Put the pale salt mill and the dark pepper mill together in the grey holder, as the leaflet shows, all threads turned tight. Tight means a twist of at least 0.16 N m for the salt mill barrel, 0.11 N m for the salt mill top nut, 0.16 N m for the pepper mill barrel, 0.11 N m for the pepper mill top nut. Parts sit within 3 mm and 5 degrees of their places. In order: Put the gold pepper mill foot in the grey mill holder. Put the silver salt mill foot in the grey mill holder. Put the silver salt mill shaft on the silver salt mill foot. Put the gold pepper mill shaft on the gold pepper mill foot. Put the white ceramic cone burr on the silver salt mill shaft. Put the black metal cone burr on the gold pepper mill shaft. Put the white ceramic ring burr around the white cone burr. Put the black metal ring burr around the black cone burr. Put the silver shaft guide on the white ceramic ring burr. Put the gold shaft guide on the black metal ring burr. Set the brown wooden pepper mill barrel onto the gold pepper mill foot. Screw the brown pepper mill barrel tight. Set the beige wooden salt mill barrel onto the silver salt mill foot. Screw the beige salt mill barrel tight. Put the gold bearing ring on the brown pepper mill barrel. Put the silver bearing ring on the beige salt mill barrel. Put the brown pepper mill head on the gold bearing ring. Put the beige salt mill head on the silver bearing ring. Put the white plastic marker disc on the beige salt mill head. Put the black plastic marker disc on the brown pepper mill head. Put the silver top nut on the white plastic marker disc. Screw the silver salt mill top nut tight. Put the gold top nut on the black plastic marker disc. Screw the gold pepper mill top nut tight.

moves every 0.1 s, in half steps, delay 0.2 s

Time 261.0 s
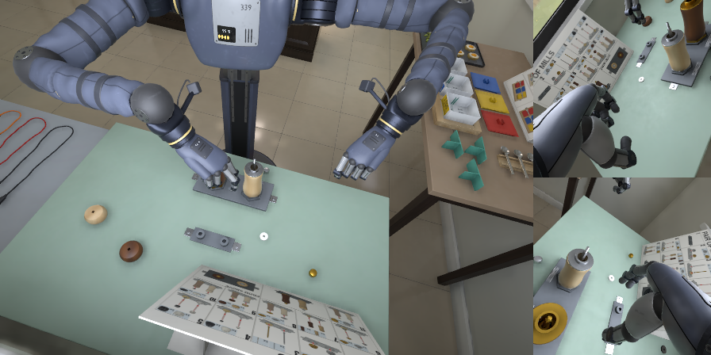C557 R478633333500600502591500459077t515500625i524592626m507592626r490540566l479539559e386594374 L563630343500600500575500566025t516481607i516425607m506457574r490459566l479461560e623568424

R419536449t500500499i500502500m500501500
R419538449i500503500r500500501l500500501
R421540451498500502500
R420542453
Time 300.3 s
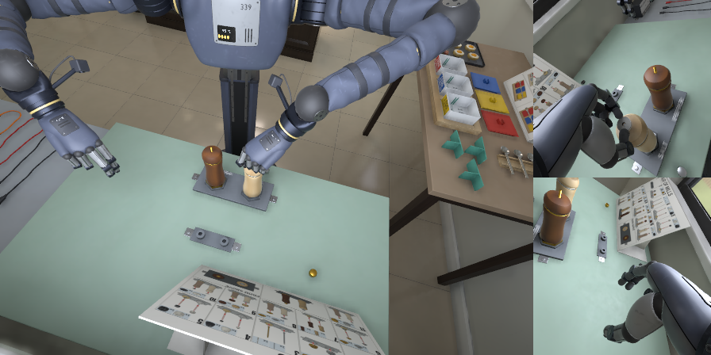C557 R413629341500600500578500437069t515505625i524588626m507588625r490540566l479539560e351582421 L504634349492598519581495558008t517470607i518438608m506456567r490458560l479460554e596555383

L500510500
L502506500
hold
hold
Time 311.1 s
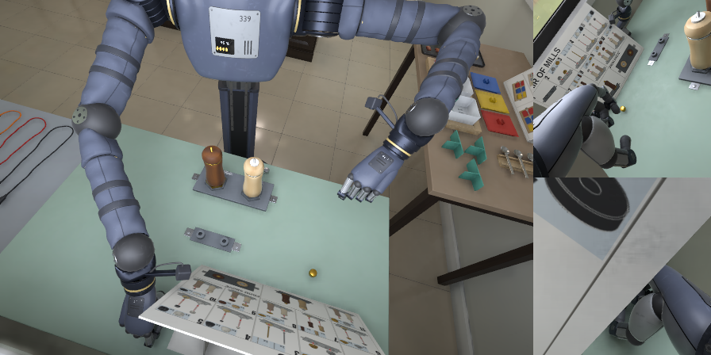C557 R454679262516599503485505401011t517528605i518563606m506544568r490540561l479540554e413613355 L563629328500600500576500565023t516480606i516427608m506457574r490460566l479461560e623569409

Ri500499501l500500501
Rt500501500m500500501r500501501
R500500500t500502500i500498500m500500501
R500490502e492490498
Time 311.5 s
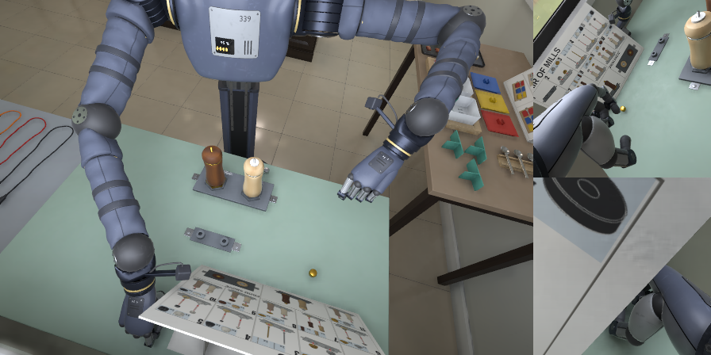C557 R454679262516599503485505401010t518528605i518563607m506544566r490541559l479541553e413613355 L563630328500600500576500565023t516480606i516427608m506457574r490460566l479461560e623569409

R498476508500496500500t500502500i500497499r500500499l500500499
R490464524498484500500m500501499
R486458542500470500500
R485454556500464500500i501497499m500500501l501500501
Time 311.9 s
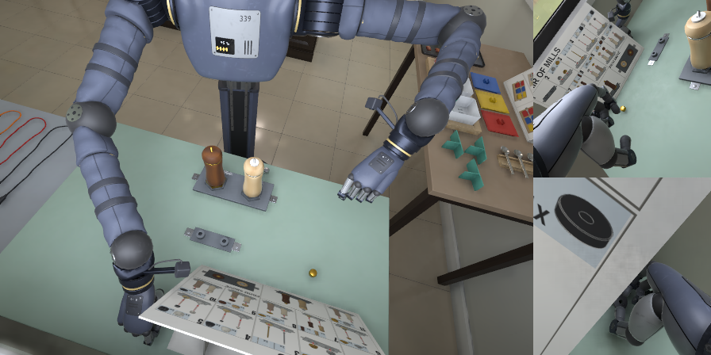C557 R454676263516599503487505401009t518529606i518563607m506544567r490541560l478541554e411611355 L563630328500600500576500565023t516480606i516427608m506457574r490460566l479461560e623568409

R493452560500462500500r500500501
R499456562502460500500
R503456562502460498500t499502499m500500499
R503456564500460498500t499503499i500496499r499500499l500500499e448478524
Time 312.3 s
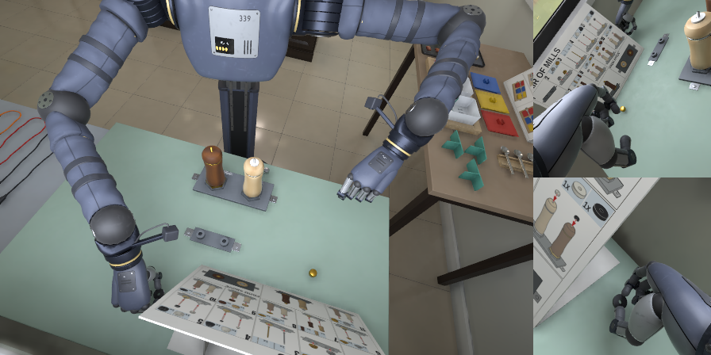C557 R451666275514599506513504401009t518529606i518562607m506544568r490541560l479541554e395609360 L563629328500600500576500565023t516480606i516427608m506457574r490460566l479461560e623568409

R505456566500460500500i500495499m500500498r499501498e454476522
R507458566502460500500t500503498l500500498e460476520
R511458566502460498500i501495498m500501498
R513460564502460498500r500501499
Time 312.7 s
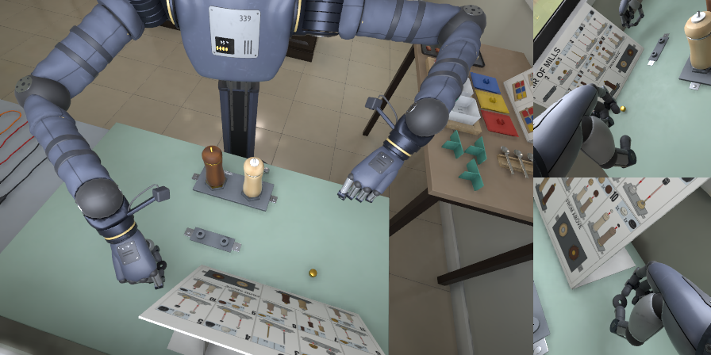C557 R452657289512599510541504409009t517530607i518562608m506544566r490542559l479541554e384605366 L563630328500600500576500565023t516480606i516427608m506457574r490460566l479461560e623568409

R515460564502460500500
R515460566500460500500
R515460566500460500500
R517462566502460500500
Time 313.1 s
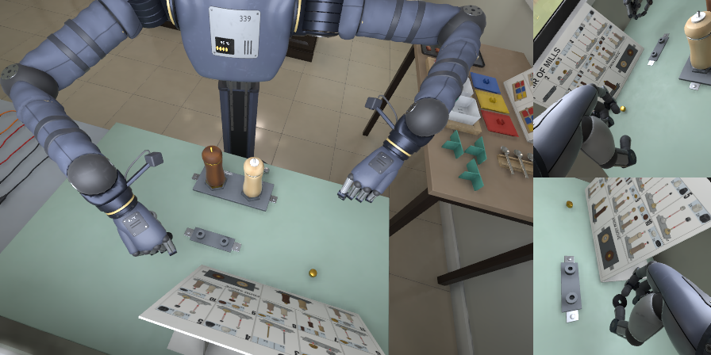C557 R455649303508599513565505424009t518530607i518563608m506545565r490543558l478541553e377601369 L563630328500600500576500565023t516480606i516427608m506457574r490460566l479461560e623568409

R519462564502462500500
R521464566502462498500
R521464566502460498500
R521466566502460500500
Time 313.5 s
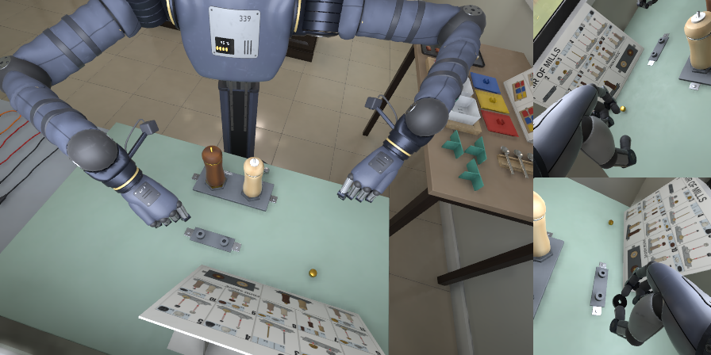C557 R458641317504599515584505446009t518530607i518563608m506545565r490543558l478541553e374599371 L563630328500600500576500565023t516480606i516427608m506457574r490460566l479461560e623568409

R523466566500462500500
R527468566500462500500e504486490
R529470564502460500500
R531472564502460500500
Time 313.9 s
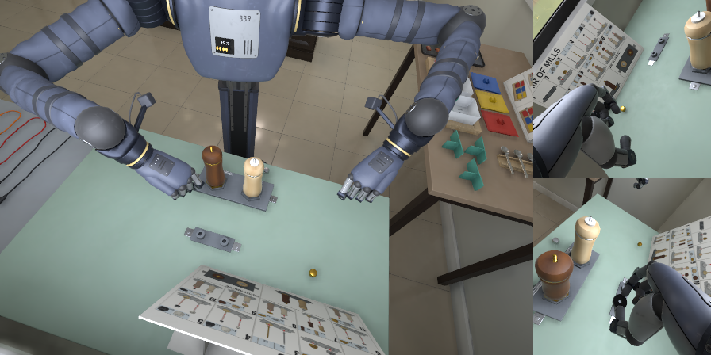C557 R463634332500599516596505472009t518530607i518563608m506545565r490543558l478541553e373597371 L563630328500600500576500565023t516480606i516427608m506457574r490460566l479461560e623568409

R533474564502462500500
R537478560502464500500l500501500
R539482554500466500500t499501499i500497498m500499501r500499501
R536490540500472500500m500499502l500500501
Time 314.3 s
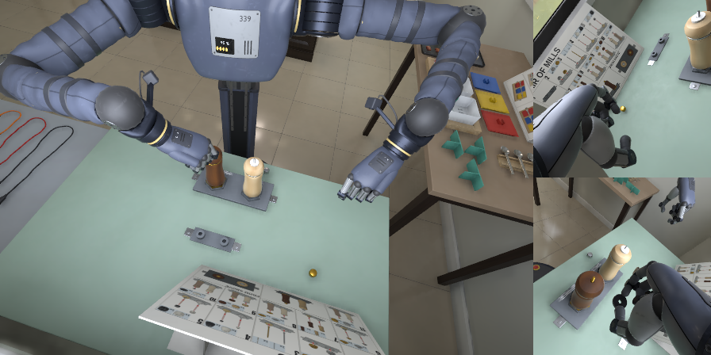C557 R469628345495599515600505500009t518530607i518563608m506545565r490543558l478541553e376595368 L563630328500600500576500565023t516480606i516427608m506457574r490460566l479461560e623568409

R528498528502480500500i501496498r500499502l501499502
R516500514502490500500m500500502
R506500504
hold
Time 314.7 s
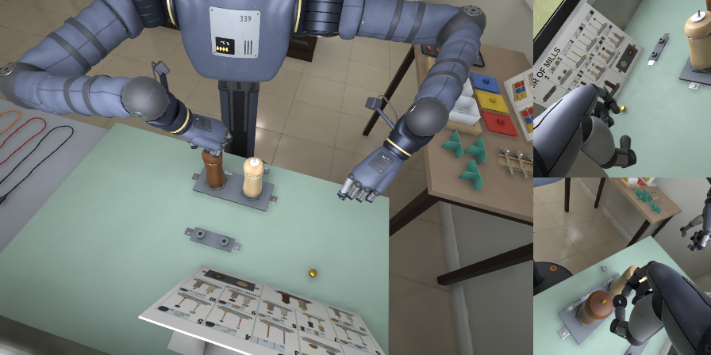C557 R476626353492599514598505519009t517530607i518563608m506544566r490542559l478540554e383596362 L563630328500600500576500565023t516480606i516427608m506457574r490460566l479461560e623568409

hold
R496510514498500498500
R494520528
R494528524498500498500
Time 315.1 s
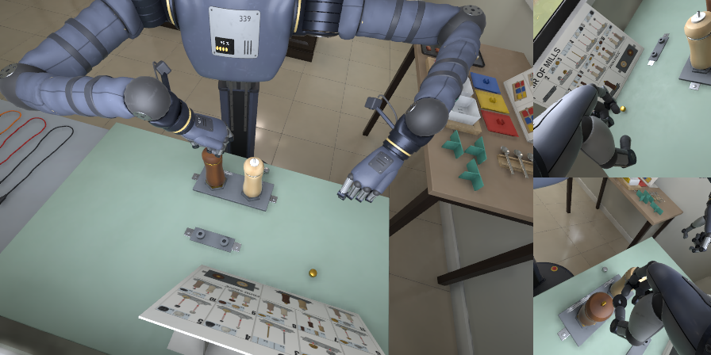C557 R476627354492599514598505519009t517530607i518563608m506544567r490542560l479540554e384596362 L563629328500600500576500565023t516480606i516427608m506457574r490460566l479461560e623568409

R496528510498500500500
R498520502
R502510500
R502508500
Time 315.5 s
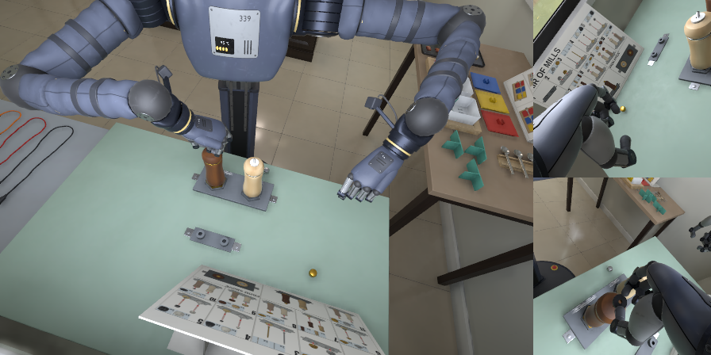C557 R475632358492599513598505519009t517530607i518563608m506544567r490542560l479540554e381599365 L563629328500600500576500565023t516480606i516427608m506457574r490460566l479461560e623569409

R500506500
hold
hold
hold
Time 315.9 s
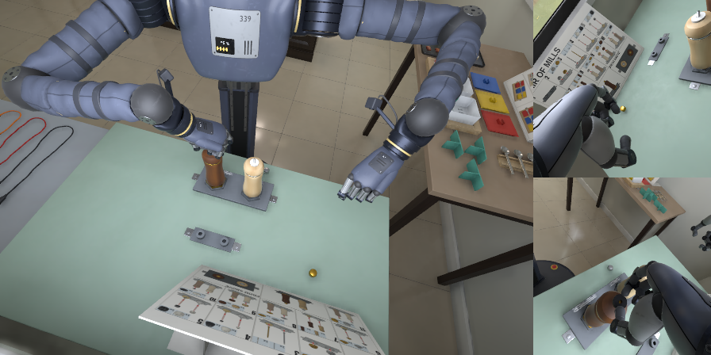C557 R476634357492599513598505519009t517530607i518563608m506544567r490542560l479540554e381600365 L563630328500600500576500565023t516480606i516427608m506457574r490460566l479461560e623569409

R500508500
R500514502
R500514502
R500512500
hold
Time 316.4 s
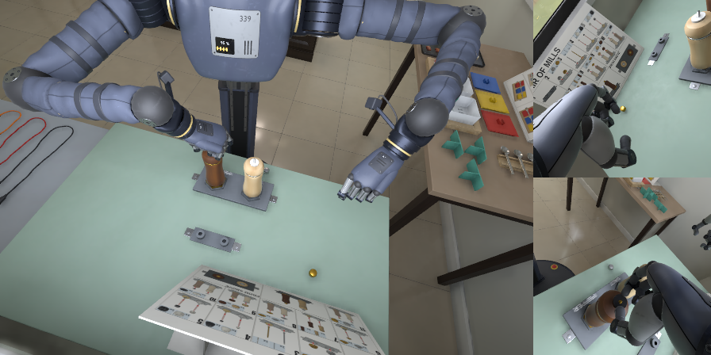C557 R475635358492599513598505519009t517530607i518563608m506544567r490542560l479540554e381601366 L563630328500600500576500565023t516480606i516427608m506457574r490460566l479461560e623569409

hold
hold
Rt500501499i500498499
R500500500500502500500t500500499i500499500
Rt500498500i500502500
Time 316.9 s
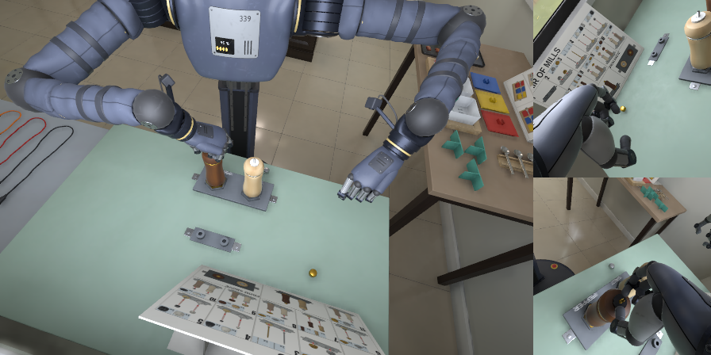C557 R475637357492599513598505519009t517530607i518563608m506544567r490542560l479540554e381601366 L563630328500600500576500565023t516480606i516427608m506457574r490460566l479461560e623568409

R500500500500500500500t500496501i500503500
Rt500495502i500505500
Rt499491501i499510499m500500502r500500502l500500502
Rt499494500m500499504l500499503
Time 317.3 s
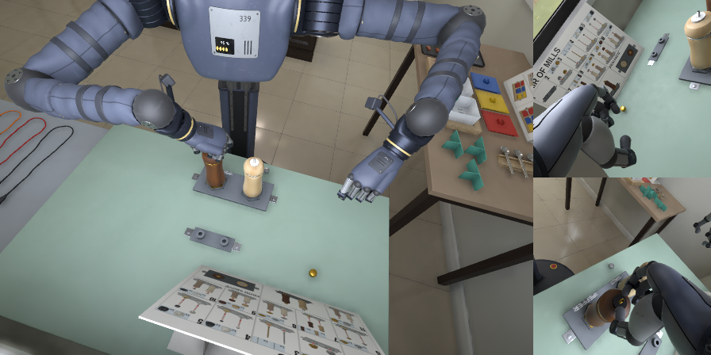C557 R475637357492599513598505518011t517528607i518564608m506544567r490542560l479540554e381601366 L563630328500600500576500565023t516480606i516427608m506457574r490460566l479461560e623568409

R500498500t499496499m500499505r500500503l500499504
R500492500m500500504
R500482498t500500499i499500500m500500503r500500502
R502472498r500500502l500500501e500480492
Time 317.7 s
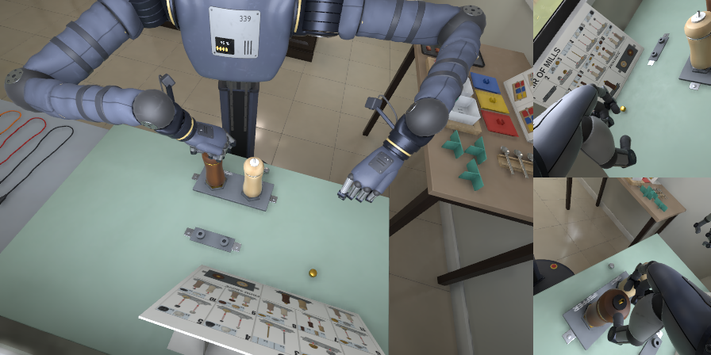C557 R476637357492599513598505518023t517520607i517573607m506543571r490542562l478539557e381601366 L563630328500600500576500565023t516480606i516427608m506457574r490460566l479461560e623568409

R502466496m500500501
R502466496r500499501
R502470496r500499501
R502482498
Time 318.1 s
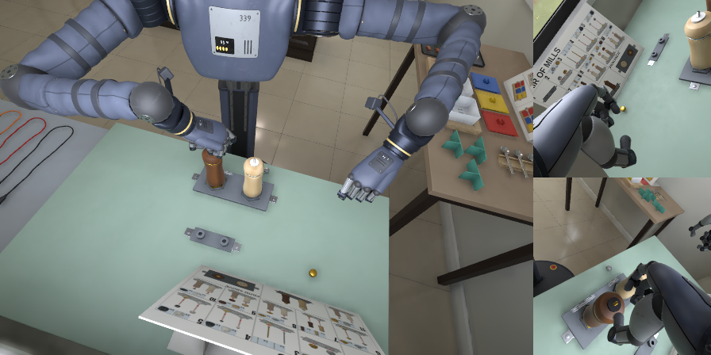C557 R476631357493599513598505519023t517520606i516574607m506543574r490541565l478539559e382598364 L563629328500600500576500565023t516480606i516427608m506457574r490460566l479461560e623568409

R500492498
hold
hold
hold
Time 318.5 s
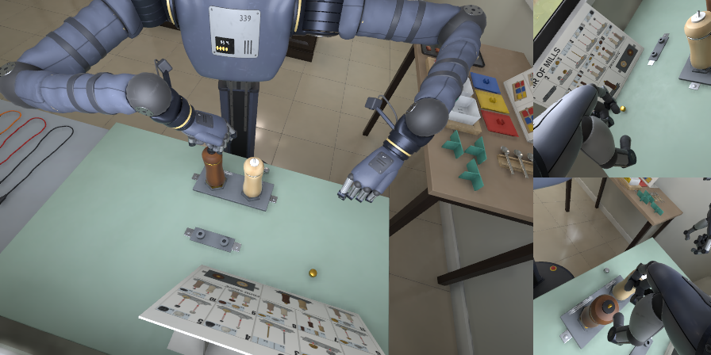C557 R476627356493599513598505518023t517520606i516574607m506543574r490540565l478539559e382596363 L563630328500600500576500565023t516480606i516427608m506457574r490460566l479461560e623568409

Lt501502504i500497505m500500504
Lt502510513i501487514m499495522
Lt500521517i503475516m499473543
Lt499528512i504473510m500448545
Lt499523505i505485504m501444529
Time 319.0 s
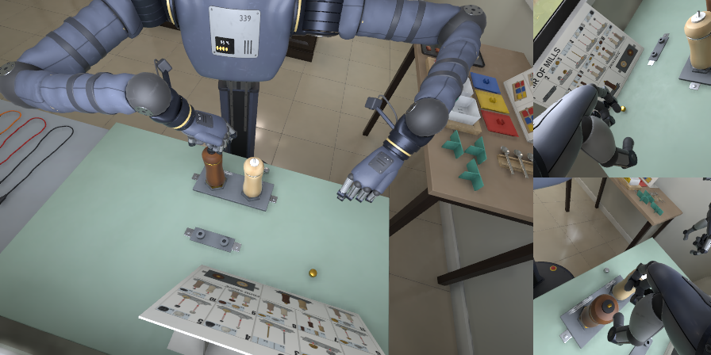C557 R476627356492599513598505518023t517520606i516574607m506543574r490540565l478539559e382596363 L563630328500600500576500565033t518485615i516418618m506456587r490460566l479461560e623568409

Lt499513500i505496501m501464509
Lt499505499i504498500m501482500
hold
hold
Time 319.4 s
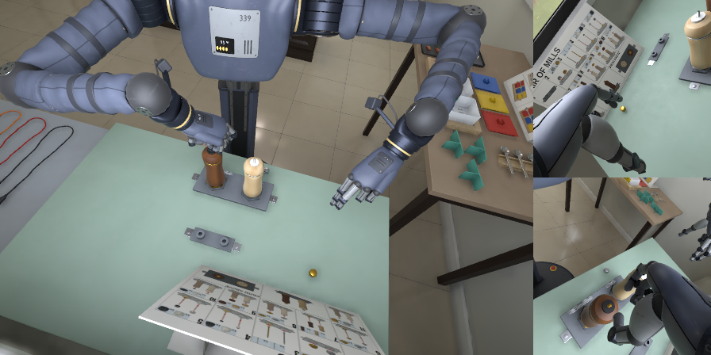C557 R476627356492599513598505518023t517520606i516574607m506543574r490540565l478539559e382596363 L563630328500600500576500565096t516512623i523397625m506399626r490460566l479461560e623568409

hold
Rt500499501i500501503m500500501
Rt501494510i500509512m499501514
Rt501484516i503521517m498517537
Rt499473515i506528513m499541547
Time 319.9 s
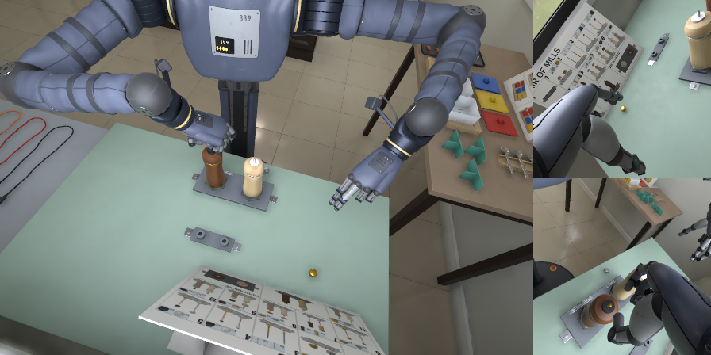C557 R476627356492599513598505518024t517520606i516574608m506543574r490540565l478539559e382596363 L563630328500600500576500565096t515512623i524395624m506394625r490460566l479461560e623568409

Rt500474508i506519506m501555536
Rt498483502i505507501m502548516
Ri503503499m502527502
Rt498497499m500512499
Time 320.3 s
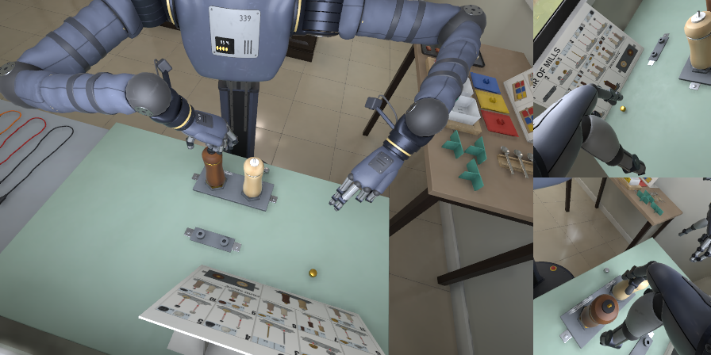C557 R476627356492599513598505518089t517492624i522603625m505588625r490540565l478539559e382596363 L563630328500600500576500565096t515512623i524395624m506394625r490460566l479461560e623568409

hold
Rm500502500
hold
hold
hold
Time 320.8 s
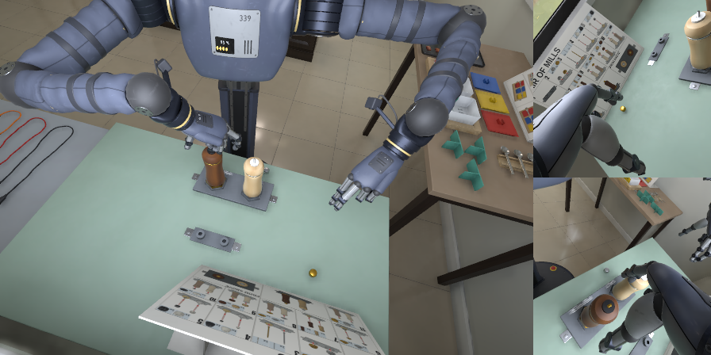C557 R476627356492599513598505518096t515487623i524606624m506607625r490540565l478539559e382596363 L563630328500600500576500565096t515512623i524395624m506394625r490460566l479461560e623568409

hold
R504492518498504498500t500507502i500496501m500497500 Lt500494502i500503501m500503500
R510484536496508498500t500516502i500485501m500489500 Lt500489502i500511501m500511500
R526492552496512498500t500517501i500484501m500488500 Lt500490501i500512501m500512500
R543508558496518498500t500512500i500487500m500488500 Li500506500m500505500
R559530555496520498500t500510499i500488500m500488500 Lt499497499i500503499m500505500
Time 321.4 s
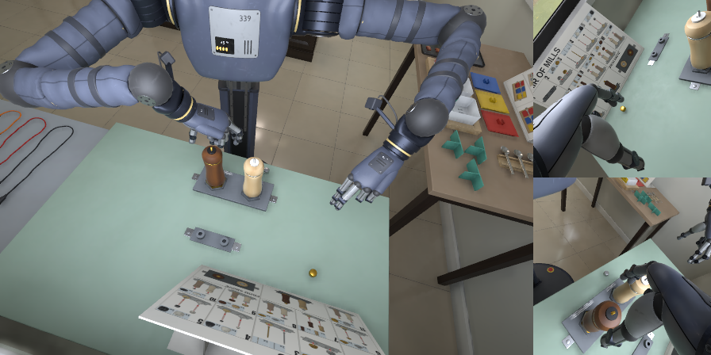C557 R478625361494599511599504514086t515497625i524596625m506600625r490540565l478539559e382596363 L563630328500600500576500565088t516505625i524402626m506401625r490460566l479461560e623568409

R570548547494522498500t500514500i500487500m500488500 Lt499498500i500501500m500502500
R572562537494522496500t500508500i500488500m500488500 Lt500493501i500504500m500506500r500499498l500499498
R570568529494522496500t500506500i500495500m500488500 Lt500499500i500501500m500501500r500499500l500499500
R566574519494522498500t500503500i500497500m500495500
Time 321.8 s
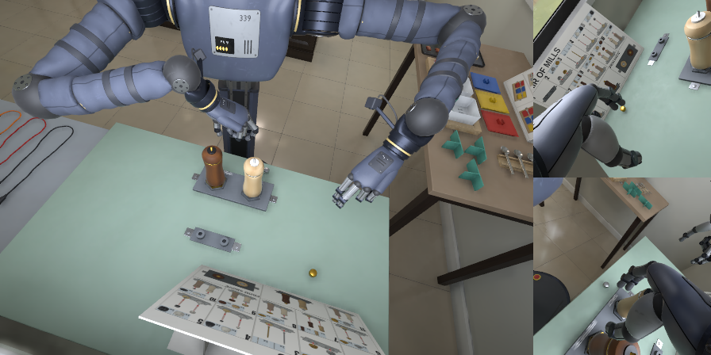C557 R491633372496600508600504499055t515513624i524580625m506585625r490540565l478539559e389600360 L563630328500600500576500565078t515500624i524407625m506407625r490460566l479461560e623568409

R564578511492524498500m500495500 Li500499500l500500501
R560578503492524498500t500499500m500499500 Lt500501500r500500501
R554576497494520498500t501504500i499497500m500496500r500500499l501500499 Ll500501500
R542568490494518500500t500502500i499500500m500499500r500500501l501500501
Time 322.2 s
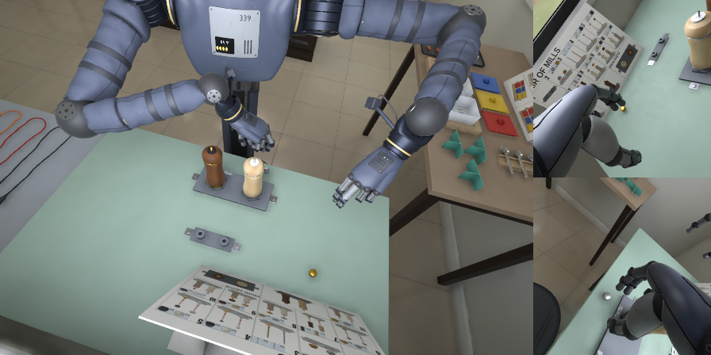C557 R505649375499600504598501482044t515517624i524575625m506577625r490540565l478539559e403613359 L563629328500600500576500565076t515499624i524408625m506408625r490459566l479460559e623568409

R532558486494516500500t500504500i500498500m500498500r500499500l501500500
R522544484496512500500t499500500i500502500m500501500r500500501l500500501
R514534488496508500500t500499500
R506518492t500499500
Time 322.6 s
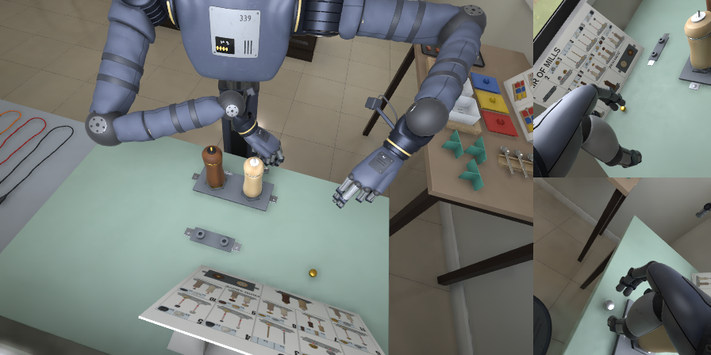C557 R514662373500600501595500470040t515519624i523574625m506574625r490540566l479539559e412624363 L563630328500600500576500565076t515499624i524408626m506408625r490460566l478461559e623568409

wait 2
R500500500
R500502500t500504500i500496500m500496500
R500512500t500505500i500495500m500495500
R500524500t500505500m500495500
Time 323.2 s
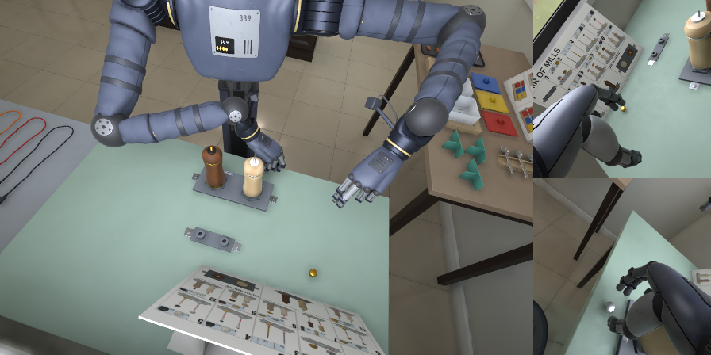C557 R515665372500600500595500468042t515518624i523576625m506575625r490540566l479539560e413626364 L563630328500600500576500565076t515499624i524408626m506408625r490460566l478461559e623568409

R500532500t500501500i500499500m500499500
R498532500t500505499i500498499m500498499r500500498l500500499e496506506
R498526500t500502500i500498500m500498500r500499500l501500500
R500518500t500503500m500498500r500500499
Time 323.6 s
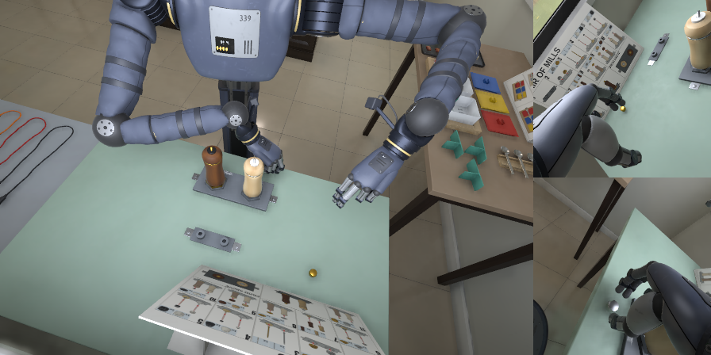C557 R515670372500600500595500468033t515523624i523571625m506570625r490540566l479539560e413628366 L563630328500600500576500565076t515499624i524408626m506408625r490460566l478461559e623568409

R500510500t501505499i500497500m500497499r500500498l500500498
Rt500501500i501500500m500499500r500500501l499500500
Rt500498500m500501500r500500501l500500501
Ri500501500
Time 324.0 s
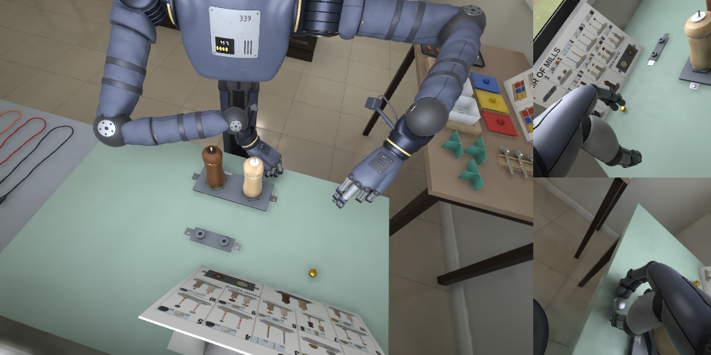C557 R515674372500600500595500468027t515526624i523569625m506568625r490540565l479539559e412629367 L563630328500600500576500565076t515499624i524408626m506408625r490460566l478461559e623568409

Rt500502500i500497500m500497500
Ri500496500
Rt500504500i500496500m500496500
Rt500503500i500496500m500496500
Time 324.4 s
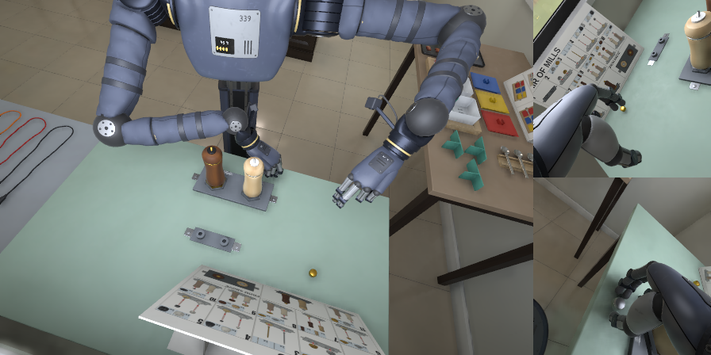C557 R515674372500600500595500468028t515525624i524569625m506568625r490540566l479539560e412629366 L563630328500600500576500565076t515499624i524408626m506408625r490460566l478461559e623568409

Rt500503500i500496500m500496500
Ri500496500m500496500
Rt500503500i500496500m500496500
Rt500498500i499500500m500496500
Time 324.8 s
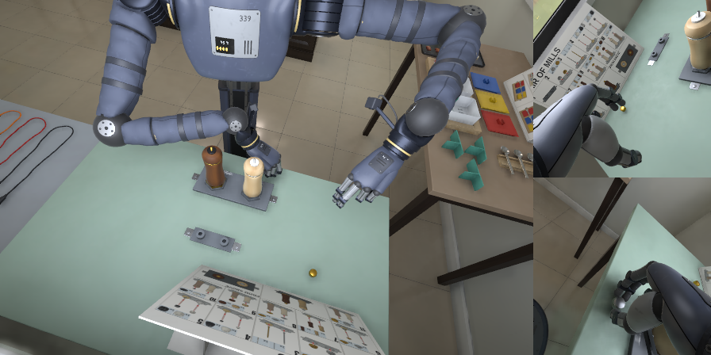C557 R515674372500600500595500468018t515530624i524563625m506563625r490540566l479539560e412629366 L563630328500600500576500565076t515499624i524408626m506408625r490460566l478461559e623568409

Rt499500500i499500500m500501500
Rt500505499i499498499m500499499r500500499l500500499
Rt501510498i500495499m500497499r500500497l500500497
Rt501508498i500496499m500497499l501500497
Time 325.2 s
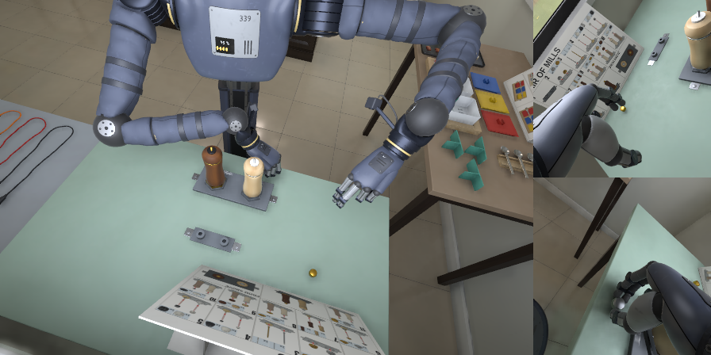C557 R515674372500600500595500468017t515529624i523562625m506560625r490540566l479539560e412629366 L563630328500600500576500565076t515499624i524408626m506408625r490460566l478461559e623568409

Ri500495499m500497499r500500497
Rt500507498m500496498r500500497l501501497
Ri499494498
Rt501508498r500500497
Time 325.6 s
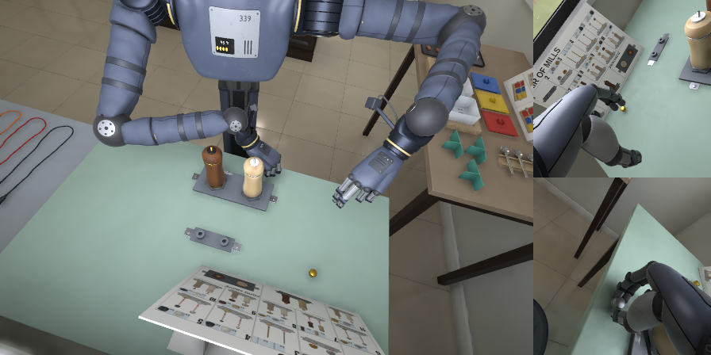C557 R515674372500600500595500468014t515532624i524561625m506560625r490540563l479539557e412629366 L563630328500600500576500565076t515499624i524408626m506408625r490460566l478461559e623568409

Rr500500497l500500498
R500498500l500500498 L498498500502500502500t500504500i500496500m500496500
R500486500t501509498r500501497l500500498 L486492504510496510500t500506500i500494500m500494500
R504470498 L474488506520494518500t500505500
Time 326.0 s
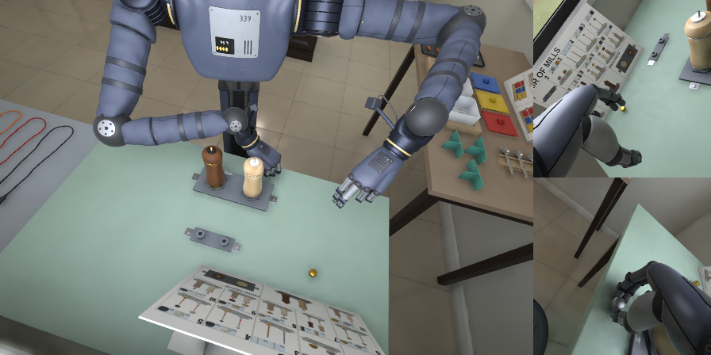C557 R515674372500600500595500468014t515531624i524560625m507559624r490540560l479540554e412629366 L563630328500600500576500565076t515499624i524408626m506408625r490460566l478461559e623568409

R510450494l500501498 L468492508526492522500
R518434490r499501499 L464498508526492524500
R524416486500498500500t501510497 L464504510526492524500
R526406482r500501499l500501499 L464508510526492524500
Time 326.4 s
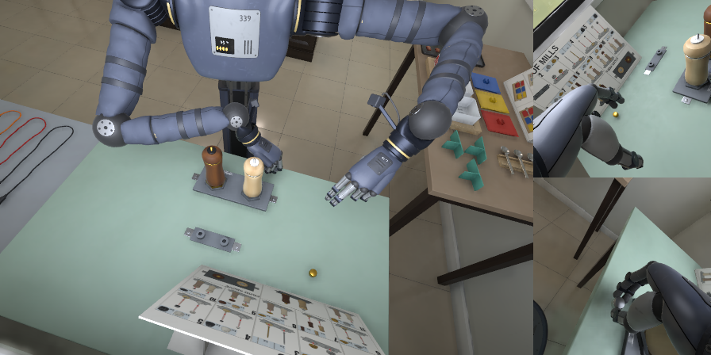C557 R516668371500600499595500468013t515531624i524560625m507559624r490541557l479540552e414627364 L558628330489599512573500568088t515505624i524402625m506402625r490460566l478461559e623568406

R526400480500498500500t502510497r500502499e540444456 L464510510526492526500
R526396480i499494498 L464512510526492526500
R524394476500498500500 L464514510524492526500
R522396474t501510497m499496499 L464516512524492528500
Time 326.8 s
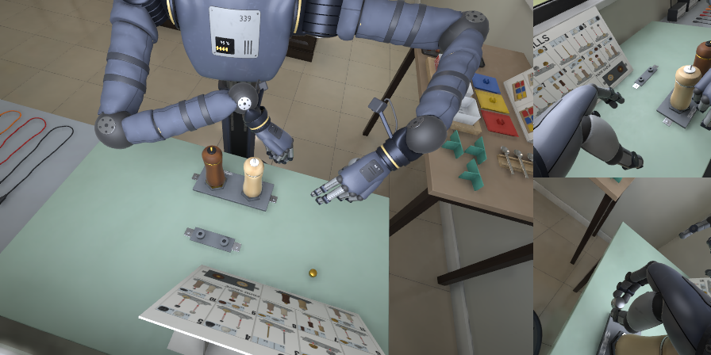C557 R522649368500600499595500469013t515532624i524561625m507559624r490542556l478542551e422618356 L550629332470591529569500572088t515505624i524402625m506402625r490460566l478461559e621569401

R520396472500498500500 L464516512524490528500
R516396472500496500500 L464516512524490528500
R512396468 L464518512522492528500
R508398464500498500500 L464518512522492528500e496542494
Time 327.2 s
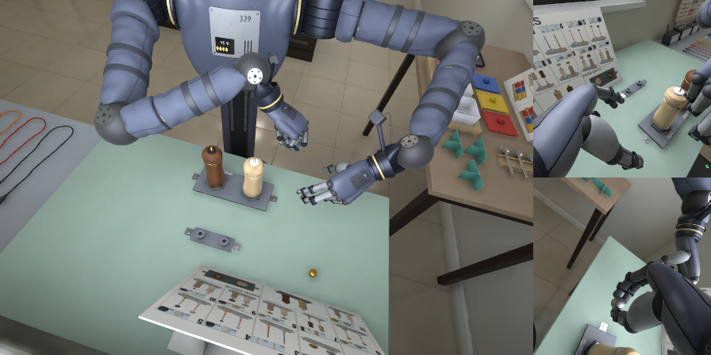C557 R527626362500600499595499470013t515532624i524561625m506559625r490543556l478542550e430605349 L541632335451576542565500576088t515505624i524402626m506402625r490460566l478461559e620572397

R502398462 L464518512522492528500e496550496
R494404458500498500500 L466520514522492528500e496552500
R472422452 L464518514522492528500e494552500
R448450448500498500500 L462518516520492530500e492558502
